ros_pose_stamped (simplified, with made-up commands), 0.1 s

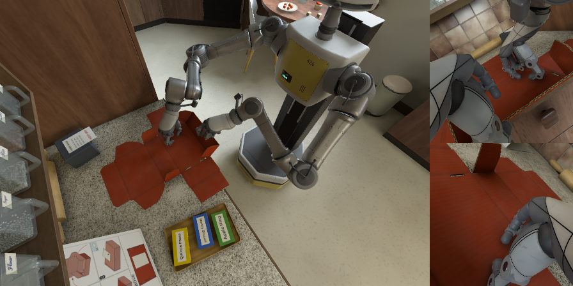R 734 -95 905, -3 5 -100, 89 47 -1, 14, tips 16 29 119, 18 71 120, 7 47 79, -11 44 70. L 617 -7 960, 29 -24 -93, -92 18 -34, 24, tips 15 -23 122, 17 -79 123, 7 -47 80, -11 -43 71. Base. Camera 845 403 1647, -29 -44 -85, -83 55 0
right_pose: {position: {x: 0.7343, y: -0.0954, z: 0.9053}, orientation: {x: -0.517, y: -0.856, z: -0.012, w: 0.028}}
right_gripper: {position: 0.0138}
right_thumb: {thumb_x: 0.0164, thumb_y: 0.0291, thumb_z: 0.1194}
right_index: {index_x: 0.0183, index_y: 0.0714, index_z: 0.1198}
right_middle: {middle_x: 0.0067, middle_y: 0.0469, middle_z: 0.0787}
right_ring: {ring_x: -0.0112, ring_y: 0.0437, ring_z: 0.0698}
left_pose: {position: {x: 0.6170, y: -0.0070, z: 0.9596}, orientation: {x: -0.612, y: 0.767, z: -0.188, w: 0.039}}
left_gripper: {position: 0.0240}
left_thumb: {thumb_x: 0.0151, thumb_y: -0.0227, thumb_z: 0.1219}
left_index: {index_x: 0.0170, index_y: -0.0787, index_z: 0.1232}
left_middle: {middle_x: 0.0070, middle_y: -0.0471, middle_z: 0.0800}
left_ring: {ring_x: -0.0108, ring_y: -0.0434, ring_z: 0.0710}
base: {forward: 0.0000, left: 0.0000, turn_left: 0.000}

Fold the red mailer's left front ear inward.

right_pose: {position: {x: 0.7331, y: -0.0961, z: 0.8939}, orientation: {x: -0.517, y: -0.856, z: -0.007, w: 0.030}}
right_gripper: {position: 0.0229}
right_thumb: {thumb_x: 0.0154, thumb_y: 0.0232, thumb_z: 0.1220}
right_index: {index_x: 0.0172, index_y: 0.0778, index_z: 0.1232}
right_middle: {middle_x: 0.0067, middle_y: 0.0471, middle_z: 0.0781}
right_ring: {ring_x: -0.0112, ring_y: 0.0437, ring_z: 0.0699}
left_pose: {position: {x: 0.6339, y: -0.0126, z: 0.9506}, orientation: {x: -0.612, y: 0.771, z: -0.175, w: 0.029}}
left_gripper: {position: 0.0241}
left_thumb: {thumb_x: 0.0153, thumb_y: -0.0232, thumb_z: 0.1219}
left_index: {index_x: 0.0171, index_y: -0.0780, index_z: 0.1232}
left_middle: {middle_x: 0.0070, middle_y: -0.0471, middle_z: 0.0801}
left_ring: {ring_x: -0.0108, ring_y: -0.0434, ring_z: 0.0711}
base: {forward: 0.0001, left: -0.0001, turn_left: 0.000}
